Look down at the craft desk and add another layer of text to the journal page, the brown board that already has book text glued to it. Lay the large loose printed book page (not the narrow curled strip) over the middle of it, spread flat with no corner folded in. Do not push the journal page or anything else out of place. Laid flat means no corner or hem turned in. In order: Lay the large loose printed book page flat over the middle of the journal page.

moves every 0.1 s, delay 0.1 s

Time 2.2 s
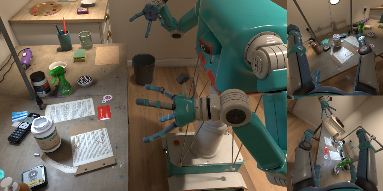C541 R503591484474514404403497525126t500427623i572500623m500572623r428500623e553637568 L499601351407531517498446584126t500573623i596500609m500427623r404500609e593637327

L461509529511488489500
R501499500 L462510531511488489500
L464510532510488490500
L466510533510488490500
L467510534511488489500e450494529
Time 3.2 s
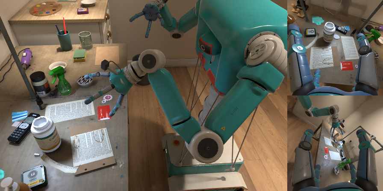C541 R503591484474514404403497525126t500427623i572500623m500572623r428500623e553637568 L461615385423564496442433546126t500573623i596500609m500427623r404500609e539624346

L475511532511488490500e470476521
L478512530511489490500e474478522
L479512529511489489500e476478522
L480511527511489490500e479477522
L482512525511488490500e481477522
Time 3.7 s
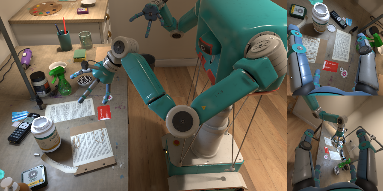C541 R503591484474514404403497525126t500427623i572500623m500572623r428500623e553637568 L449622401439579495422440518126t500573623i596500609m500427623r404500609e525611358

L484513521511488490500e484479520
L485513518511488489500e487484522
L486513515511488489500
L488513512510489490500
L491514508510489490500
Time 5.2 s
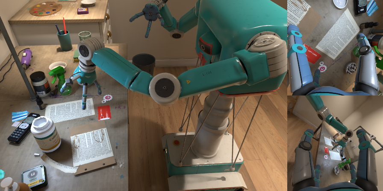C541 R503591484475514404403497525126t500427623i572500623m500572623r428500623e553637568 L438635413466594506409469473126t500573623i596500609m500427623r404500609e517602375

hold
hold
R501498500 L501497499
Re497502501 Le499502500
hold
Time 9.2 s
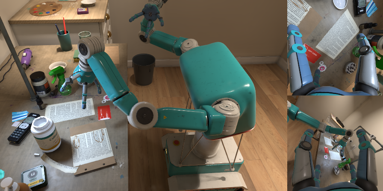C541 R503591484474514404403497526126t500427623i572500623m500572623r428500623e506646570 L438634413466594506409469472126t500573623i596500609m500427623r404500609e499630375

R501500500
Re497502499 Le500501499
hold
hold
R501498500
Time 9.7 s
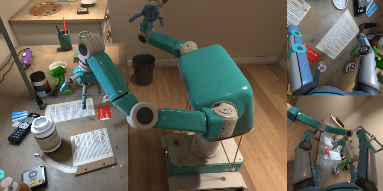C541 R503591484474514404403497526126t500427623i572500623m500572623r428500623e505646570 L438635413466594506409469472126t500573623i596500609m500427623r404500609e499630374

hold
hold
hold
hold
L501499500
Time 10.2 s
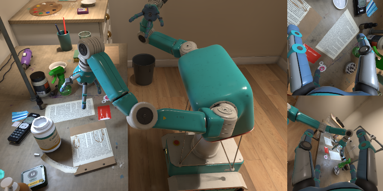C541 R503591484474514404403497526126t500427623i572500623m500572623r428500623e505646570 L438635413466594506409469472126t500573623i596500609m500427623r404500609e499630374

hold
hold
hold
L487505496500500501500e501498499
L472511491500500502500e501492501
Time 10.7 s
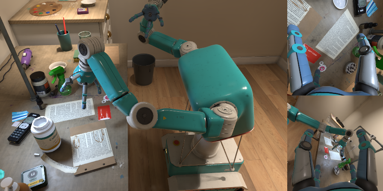C541 R503591484474514404403497526126t500427623i572500623m500572623r428500623e505646570 L438635413466594506409469472126t500573623i596500609m500427623r404500609e499630374

L463517488500500503500e501494504
L463519488501501504500e498499509
L468522489501501504500e497506508
L475524492500500504500e496510505
L483523495
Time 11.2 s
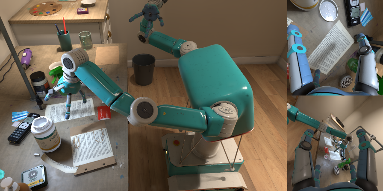C541 R503591484474514404403497526126t500427623i572500623m500572623r428500623e505646570 L419646407462592507411465472126t500573623i596500609m500427623r404500609e498630378

L492518497
L498510499
hold
hold
hold
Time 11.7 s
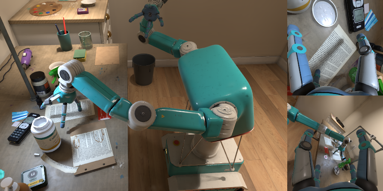C541 R503591484474514404403497526126t500427623i572500623m500572623r428500623e505646570 L416653406460591507411463472126t500573623i596500609m500427623r404500609e498634377

L500499500
L500500500
L501501500
L501503500
L501498500
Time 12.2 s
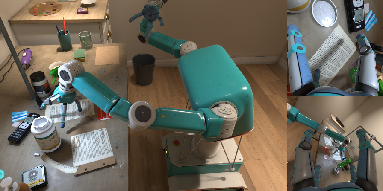C541 R503591484474514404403497526126t500427623i572500623m500572623r428500623e505646570 L416653406460591507411463472126t500573623i596500609m500428623r404500609e498634377

hold
hold
hold
hold
hold
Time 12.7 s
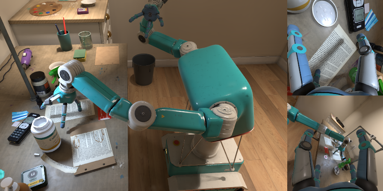C541 R503591484474514404403497526126t500427623i572500623m500572623r428500623e505646570 L416653406460591507411463472126t500573623i596500609m500428623r404500609e498634377

L501499500
hold
hold
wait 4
L502499499500501501500
L504500497500502501500
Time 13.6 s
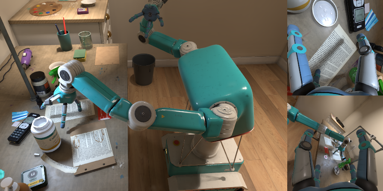C541 R503591484474514404403497526126t500427623i572500623m500572623r428500623e505646570 L416653406460591507411463472126t500573623i596500609m500428623r404500609e498634376

L506500495500503500500
L506500495500504500500m500499500
L506500496500503500500
L505500496500503500500m500498499
L504500497
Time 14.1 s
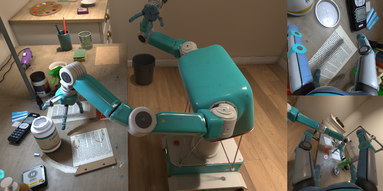C541 R503591484474514404403497526126t500427623i572500623m500572623r428500623e505646570 L418653404460591509410463476126t500573623i596500609m500428624r404500609e498636371

hold
hold
hold
L501497500
L502494500500501500500
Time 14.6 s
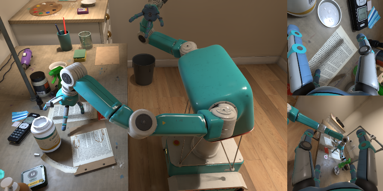C541 R503591484474514404403497526126t500427623i572500623m500572623r428500623e505646570 L419653404461592510410464478126t500573623i596500609m500428623r404500609e498636370

L506492502500501497500
L510494504500500492500t500496500m500505500
L514499506500500488500t500495500m500506501
L516503507500500486500t500495500m500506500
L517507507499500486500t500496500m500505500
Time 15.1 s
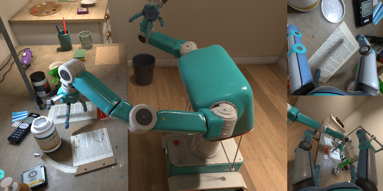C541 R503591484474514404403497526126t500427623i572500623m500572623r428500623e505646570 L424652405473596510405476478124t500568623i596500609m500431623r404500609e498632376

L516509507499499486500t500496500
L514509505500499488500t500492502i499500501m500512503r501500501
L512507504500500490500t500499500i500500499m500501500r500500499
L509506503500500493500t500495501i499500500m500511501r501500500
L505503503500500496500t500487501i497500502m500522500r503500502
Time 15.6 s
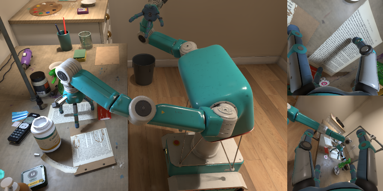C541 R503591484474514404403497526126t500427623i572500623m500572623r428500623e505646570 L431657408495599509403497478109t500562624i595500609m500440625r405500609e498631382

L503501500t500502499i502500498m500496499r498500498
Li502500498r498500498
Li505500496r495500496
hold
Lt500503500m500495499
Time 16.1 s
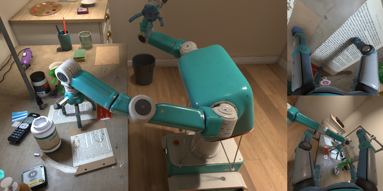C541 R503591484474514404403497526126t500427623i572500623m500572623r428500623e505646570 L432658409497600509403499478112t500563623i593500612m500438624r407500612e498631383

L500498500498500499500t500503500
L500498501497499499500m500497500
L501498502496499499500
L501499500496499499500m500499500
hold
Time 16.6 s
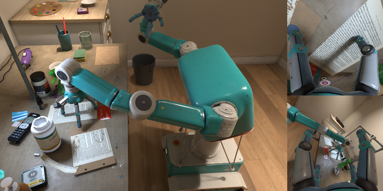C541 R503591483474514404403497526126t500427623i572500623m500572623r428500623e505646570 L432658408499600505403500477120t500567623i596500609m500433623r404500609e499629388

hold
hold
hold
hold
L500500500
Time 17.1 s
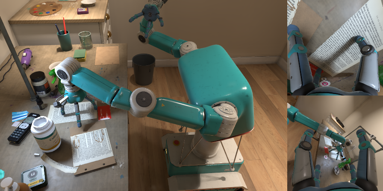C541 R503591484474514404403497526126t500427623i572500623m500572623r428500623e505646570 L432658409499600503403500476120t500567623i596500609m500433623r404500609e499629389

L499501500
L499502500
L500502500
L500504500
L500503500
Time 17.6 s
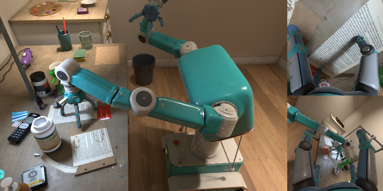C541 R503591484474514404403497526126t500427623i572500623m500572623r428500623e505646570 L432660409499600503403500476120t500567623i596500609m500433623r404500609e499629389

L501498500
hold
hold
hold
hold
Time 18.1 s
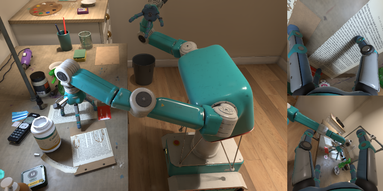C541 R503591484474514404403497526126t500427623i572500623m500572623r428500623e505646570 L432660409499600504403500476120t500567623i596500609m500433623r404500609e499629389

hold
L500500500
L500501500
hold
hold
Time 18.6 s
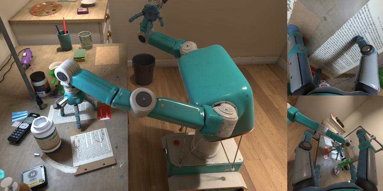C541 R503591484474514404403497526126t500427623i572500623m500572623r428500623e505646570 L432660408499600504403500476121t500567623i596500609m500433623r404500609e499629389

Lm500501500
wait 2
Lt500495500m500506501
L500500500500500499500
Lt500495500m500507501
L501500501t500496500m500506500
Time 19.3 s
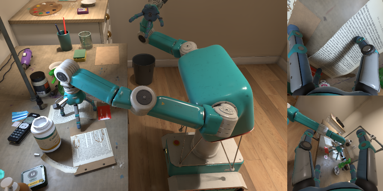C541 R503591484474514404403497526126t500427623i572500623m500572623r428500623e505646570 L432660409500600504403501476114t500564623i596500609m500437623r404500609e499628392

Lt500496500
Lt500499500m500501500
Lt500496501m500507501
Lt500492502i497500502m500514502r503500502
Lt500490502i494500505m500516502r506500505
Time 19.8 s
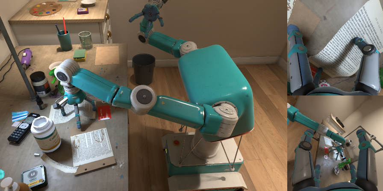C541 R503591484474514404403497526126t500427623i572500623m500572623r428500623e505646570 L432660409500600504403501476106t500561623i595500609m500441623r405500609e499628391

Lt500491501m500515501
Lt500492500i495500504m500512500r505500504
Lt500493500i495500504m500510500r505500504
Lt500492499i494500504m500510499r506500504
Lt500491499i494500504m500511499r506500504
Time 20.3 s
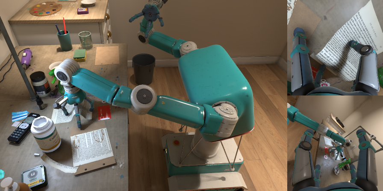C541 R503591484474514404403497526126t500427623i572500623m500572623r428500623e505646570 L432659409500600504403501476082t500550624i588500616m500454624r412500616e499628392

Lt500491499i496500502m500511498
Lt500491499i496500502m500511498r504500502
Lt500490499i496500502m500512498r504500502
Lt500490499i495500503m500510499r504500502
Lt500491499i495500503m500508499r504500502
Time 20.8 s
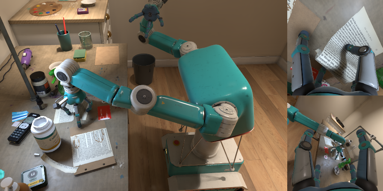C541 R503591484474514404403497526126t500427623i572500623m500572623r428500623e505646570 L432660409500600504403501476054t500537622i581500619m500470621r419500619e499628391

Lm500504500r504500502
Lt500496500i499500500r502500501
Li502500498m500500501r498500499
Lt500499501i505500497m500499501r494500497
Lt500500501i507500496r492500495
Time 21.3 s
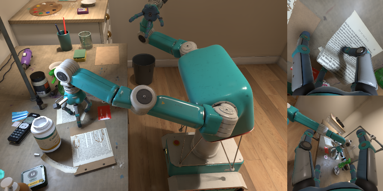C541 R503591484474514404403497526126t500427623i572500623m500572623r428500623e505646570 L432660409500600503403501476045t500531622i581500619m500473621r419500620e499628391

Li507500496m500498501r492500495
Li506500496r493500495
Li506500496m500500501r494500496
L502498500t500496499i503500498m500506499r497500498
L503495500t500493498i497500502m500510497r504500503
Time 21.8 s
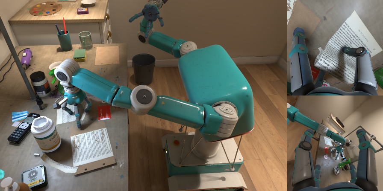C541 R503591484474514404403497526126t500427623i572500623m500572623r428500623e505646570 L432659409500600503403501476044t500531622i591500613m500473622r409500613e499628391

L504492499t500492498m500510497
L505490499t500494499i494500504m500508498r506500504
L505489499t500496500i494500504m500505499r506500503
L505489500t500496500i494500503m500504500r505500503
L506486500t500496500i495500503m500504500r505500503
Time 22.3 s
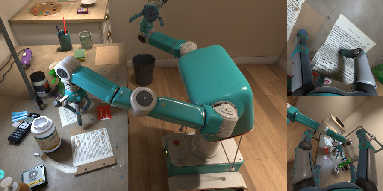C541 R503591484474514404403497526126t500427623i572500623m500572623r428500623e505646570 L434655408500600503403501476024t500522621i583500618m500484619r418500618e499627388

L506485499i496500502r506500503
L507483499500500501500i495500502r504500502
L508480499500500502500t500500501i498500501m500499501r502500501
L508477499501500503500t500501501i501500499m500498502r498500499e502492485
L508476499501500504500i506500497m500497502r495500497e505489485
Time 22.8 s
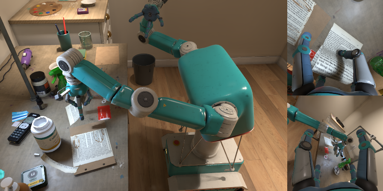C541 R503591484474514404403497526126t500427623i572500623m500572623r428500623e505646570 L437646408497600504403498476020t500520621i578500621m500486620r422500621e500624384

L508475498501500504500t500501501i508500496r493500496e505489486
L507475499501500504500i508500495m500498501r492500495e505489491
L505481500t500501501i507500495m500498501r492500495
L503492500500500501500i506500496r494500496
Li505500496r495500496
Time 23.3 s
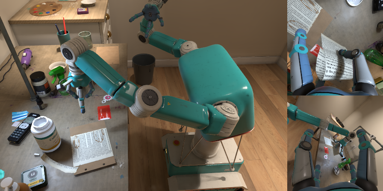C541 R503591484474514404403497526126t500427623i572500623m500572623r428500623e505646570 L440637407492600505403493476025t500521623i589500614m500483622r411500615e502619380

Li504500497r496500497
hold
Li502500498r497500498
Li502500499
hold
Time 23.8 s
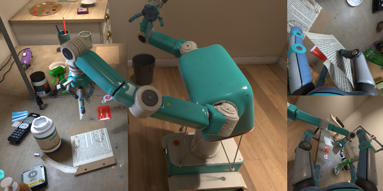C541 R503591484474514404403497526126t500427623i572500623m500572623r428500623e505646570 L440637407492600505403493476025t500521623i593500611m500483622r406500611e502619379

Li501500499
hold
Li501500499
hold
hold
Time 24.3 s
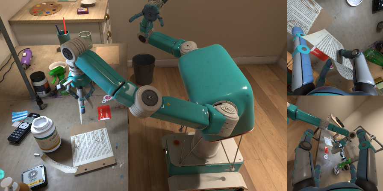C541 R503591484474514404403497526126t500427623i572500623m500572623r428500623e505646570 L440637407492600505403493476025t500521623i592500612m500483622r406500611e502619379

Lr499500499
hold
hold
hold
hold
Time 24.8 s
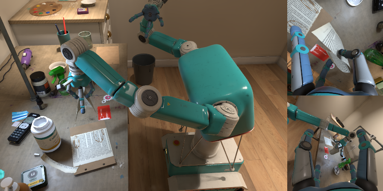C541 R503591484474514404403497526126t500427623i572500623m500572623r428500623e505646570 L440637407492600505403493476025t500521623i593500611m500483622r405500610e502619379

hold
L501499499499507502500
L501500497498514503500e500498490
L501500496498516502500
L501499497499515502500e504495489
L501499497499516503500
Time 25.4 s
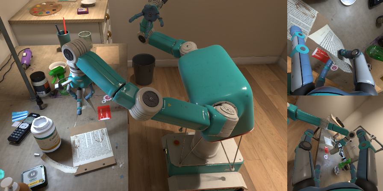C541 R503592484474514404403497526126t500427623i572500623m500572623r428500623e505646570 L439637406490599504401490495025t500521623i593500611m500483622r405500610e502618375

L501500495498516503500e503497488
L500502496497516502500e503498491
L501500497498516502500e503495492
L499498498499512502500
L496499499499508502500
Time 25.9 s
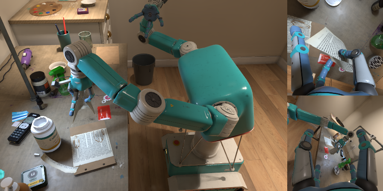C541 R503591484474514404403497526126t500427623i572500623m500572623r428500623e505646570 L440638404487599504404486524025t500521623i593500611m500483622r405500610e504616371

L494500500499506502500
L494499500499505502500
hold
hold
hold
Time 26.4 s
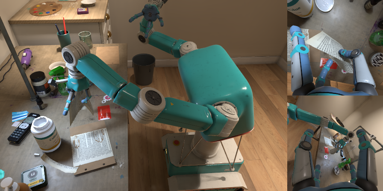C541 R503591484474514404403497526126t500427623i572500623m500572623r428500623e505646570 L437639405485599504407484532025t500521623i593500611m500483622r405500610e504616373

L501499499498506500500
L501499498497511500500
L501499498498513501500
L501498498498513501500
L501499498498513500500
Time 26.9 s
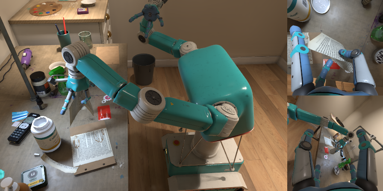C541 R503591484474514404403497526126t500427623i572500623m500572623r428500623e505646570 L437639404484599504413484547025t500521623i593500611m500483622r405500610e504617372

L500499498498513500500t500503500i503500497m500493501r498500499
L500499497498513501500
L500498498498510501500
L501498499499505500500
L501498500
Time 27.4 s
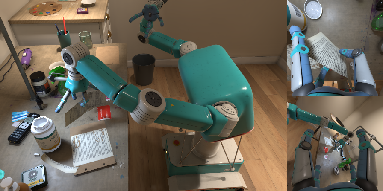C541 R503591484474514404403497526126t500427623i572500623m500572623r428500623e505646570 L436639403484599504425486564034t500524623i593500611m500477623r405500610e504617372

hold
Lr498500498
hold
hold
hold
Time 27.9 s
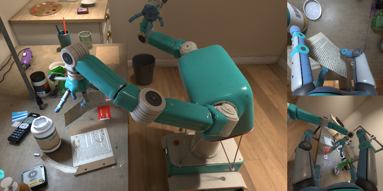C541 R503591484474514404403497526126t500427623i572500623m500572623r428500623e505646570 L437639403485599504425486565035t500524623i593500611m500476623r405500610e504617372

hold
hold
L502498502501498500500t500496500m500505500r499500499
L504498503501496500500
L506498504501494500500t500496501m500505500
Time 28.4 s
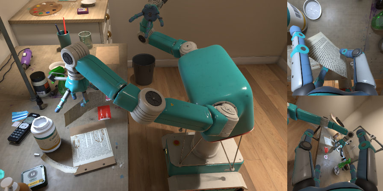C541 R503591484474514404403497526126t500427623i572500623m500572623r428500623e505646570 L437639403485599504424486563031t500522623i593500611m500478623r405500610e504617371

L507498505501493500500t500496501m500506500r498500498
L507498505501493500500t500495500m500506500
L506498504501494500500t500494500m500506500
L505498501t500494500m500506500
L504498499t500495500m500506500
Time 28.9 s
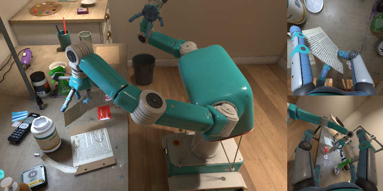C541 R503591484474514404403497526126t500427623i572500623m500572623r428500623e505646570 L440638405484599504417485554016t500515623i593500611m500485624r406500611e504617369

Lt500494500m500506500
L503498499t500494499m500506499
L503498498t500494499m500507499
L503498498t500495500m500506500
Lt500496500m500506501
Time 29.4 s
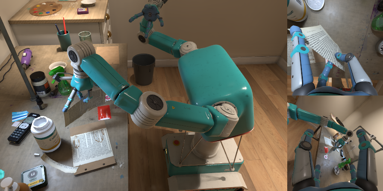C541 R503591484474514404403497526126t500427623i572500623m500572623r428500623e505646570 L441638404485599504417485554000t500507623i593500611m500493623r406500611e505617367

L502499500t500495500m500507501
Lt500493499m500508500
hold
Lt500492496i502500498m500513495r499500499
Lt500489493i499500501m500517492r501500501
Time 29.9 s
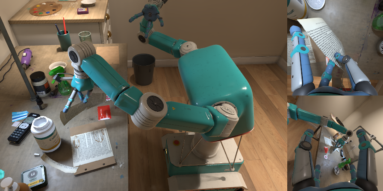C541 R503591484474514404403497526126t500427623i572500623m500572623r428500623e505646570 L441638404485599504417485554000t500506626i593500611m500494628r406500611e505617367

Li497500502r504500503
Li496500503r505500504
Li496500503
L501495500i494500504r505500503
L501491500r503500502
